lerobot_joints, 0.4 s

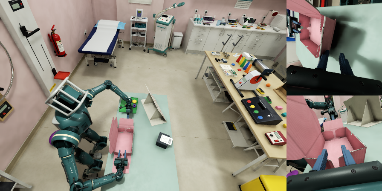R joints 28 49 -45 83 -38 66 -100, 440 -154 857, 2 99 -13, 100 -1 1, 41. L joints 74 60 -92 94 -54 55 14, 458 191 863, -1 -71 -71, 2 71 -71, 30. Torso joints 363. Base. Camera 537 -697 2116, 5 71 -70, 100 1 7
{"right_j1.pos": 27.7, "right_j2.pos": 49.2, "right_j3.pos": -44.7, "right_j4.pos": 83.2, "right_j5.pos": -37.5, "right_j6.pos": 66.1, "right_j7.pos": -100.5, "right_grip.pos": 37, "left_j1.pos": 73.9, "left_j2.pos": 60.2, "left_j3.pos": -91.7, "left_j4.pos": 94.2, "left_j5.pos": -54.4, "left_j6.pos": 55.2, "left_j7.pos": 13.9, "left_grip.pos": 27, "t1.pos": 363.4, "forward.pos": 0.0, "left.pos": 0.0, "turn_left.pos": 0.0}

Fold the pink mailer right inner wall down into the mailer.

{"right_j1.pos": 27.9, "right_j2.pos": 48.8, "right_j3.pos": -45.4, "right_j4.pos": 82.3, "right_j5.pos": -38.3, "right_j6.pos": 65.8, "right_j7.pos": -100.2, "right_grip.pos": 39, "left_j1.pos": 77.4, "left_j2.pos": 54.7, "left_j3.pos": -92.8, "left_j4.pos": 98.6, "left_j5.pos": -59.8, "left_j6.pos": 51.6, "left_j7.pos": 26.0, "left_grip.pos": 56, "t1.pos": 362.7, "forward.pos": 0.2, "left.pos": 0.1, "turn_left.pos": 0.0}
